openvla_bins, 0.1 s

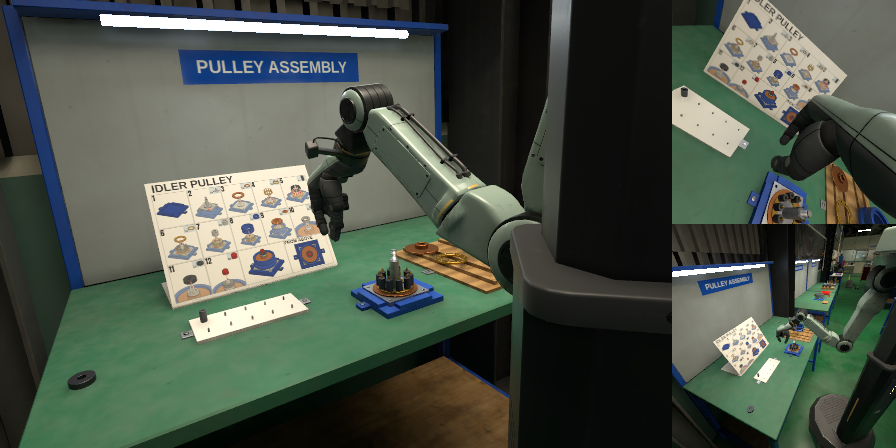R -14 11 799, 6 96 27, -47 -22 85, 12, tips 19 34 149, 20 78 150, 8 53 89, -13 49 79. Base. Camera 352, -7 -97 -23

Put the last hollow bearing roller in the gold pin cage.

110 131 125 127 127 128 26 128 128 128 128 128 128 128 128 128 128 128 128 128 128 128
